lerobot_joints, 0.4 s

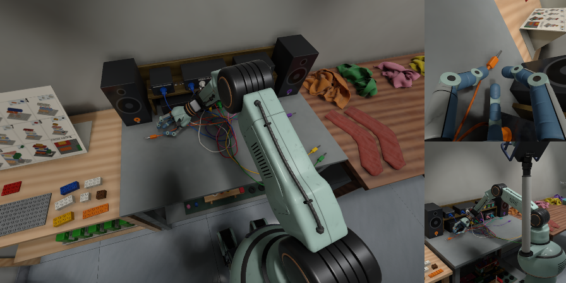R joints -7 57 76 -108 -60 107, 565 286 55, 0 84 -54, 89 25 39, 25, tips 0 -21 147, 18 10 147, -18 10 146. Torso joints 260. Base. Head -15 58. Camera 40 192 714, 51 -14 -85, -26 -97 0
{"j1.pos": -7.0, "j2.pos": 57.5, "j3.pos": 76.1, "j4.pos": -107.7, "j5.pos": -59.9, "j6.pos": 107.1, "grip.pos": 18, "thumb_x.pos": 0.0, "thumb_y.pos": -20.6, "thumb_z.pos": 146.7, "index_x.pos": 17.8, "index_y.pos": 10.0, "index_z.pos": 146.7, "middle_x.pos": -18.1, "middle_y.pos": 10.3, "middle_z.pos": 146.4, "t1.pos": 260.0, "forward.pos": 0.0, "left.pos": 0.0, "turn_left.pos": 0.0, "pan.pos": -15.0, "tilt.pos": 58.0}

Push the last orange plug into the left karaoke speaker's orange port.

{"j1.pos": -9.9, "j2.pos": 58.8, "j3.pos": 73.6, "j4.pos": -107.1, "j5.pos": -58.6, "j6.pos": 109.0, "grip.pos": 18, "thumb_x.pos": 0.0, "thumb_y.pos": -20.6, "thumb_z.pos": 146.8, "index_x.pos": 17.7, "index_y.pos": 10.0, "index_z.pos": 146.6, "middle_x.pos": -18.5, "middle_y.pos": 10.5, "middle_z.pos": 147.1, "t1.pos": 260.0, "forward.pos": 0.0, "left.pos": 0.0, "turn_left.pos": 0.0, "pan.pos": -14.9, "tilt.pos": 57.9}
